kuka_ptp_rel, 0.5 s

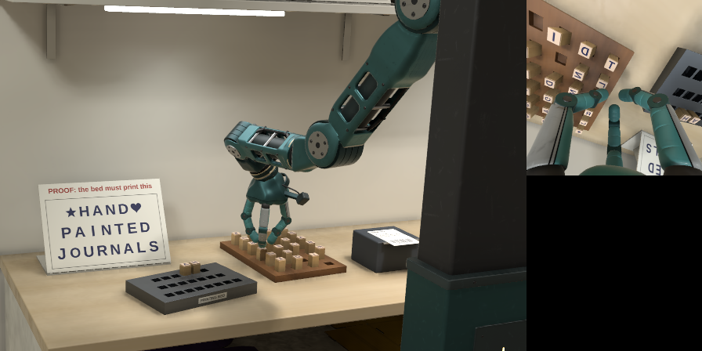R joints -17 31 58 -39 -96 -74, 546 70 80, 9 1 -100, -1 100 1, 19, tips 0 -19 151, 14 8 151, -15 9 151. Torso joints 811. Base. Camera -1148 892 649, 88 -42 -22, -42 -90 5

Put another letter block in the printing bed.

PTP_REL {A1 8.50, A2 3.75, A3 -7.25, A4 5.33, A5 -4.31, A6 15.21}
GRIP(25.4)
SET_thumb({thumb_x 0.0, thumb_y 1.1, thumb_z 1.3})
SET_index({index_x 2.0, index_y 0.3, index_z 1.0})
SET_middle({middle_x -0.4, middle_y 0.5, middle_z 0.1})
